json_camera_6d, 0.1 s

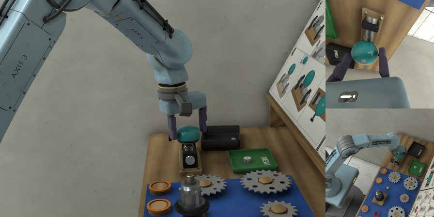R 30 58 1023, 8 95 30, -88 21 -43, 69. Camera 440, -8 -95 -29
{"arm": {"position": [0.030, 0.058, 1.023], "rotation": [0.470, 0.230, -0.852, -0.880, 0.206, -0.429], "gripper": 0.069}}

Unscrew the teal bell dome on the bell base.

{"arm": {"position": [0.025, 0.054, 1.037], "rotation": [0.028, 0.298, -0.954, -0.996, 0.084, -0.003], "gripper": 0.069}}
